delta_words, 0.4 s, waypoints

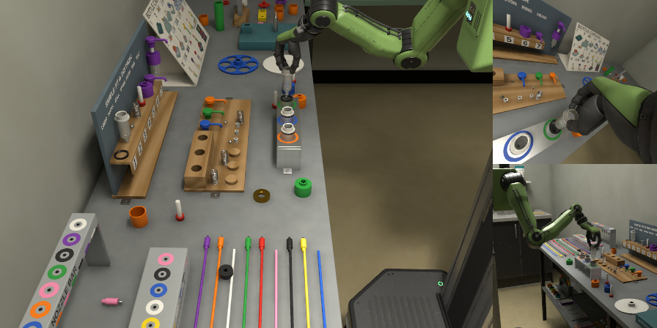R 101 655 1268, -1 100 0, -62 -1 78, 20, tips 15 29 124, 24 64 125, 6 64 125, -10 44 55. Base. Camera 857, -2 62 78, 100 3 0

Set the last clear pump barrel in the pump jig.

R right 1 down 29 near 1 tipaway 1 ccw 6 tipright 1 close 15t502517495i499492498m500493498r500500500 B500500500
